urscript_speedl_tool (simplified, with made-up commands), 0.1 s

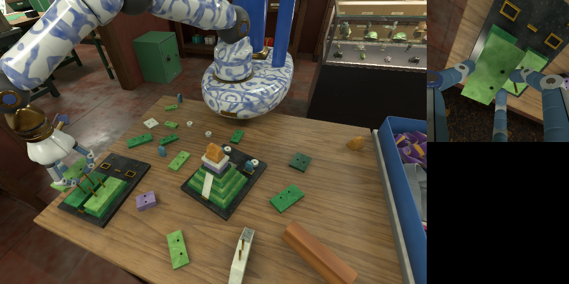R -401 412 336, -3 100 4, 93 5 -37, 45, tips 0 -44 147, 19 16 144, -17 16 144. Base. Camera 1318, -5 69 72, 100 7 0

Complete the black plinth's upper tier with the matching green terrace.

speedl(in_tool([-0.003, 0.002, 0.024, 0.00, 0.00, 0.00]), a=5)
rq_move(201)
set_thumb([0.000, 0.000, 0.000])
set_index([0.000, 0.000, 0.000])
set_middle([0.000, 0.000, 0.000])
set_base([0.000, 0.000, 0.00])
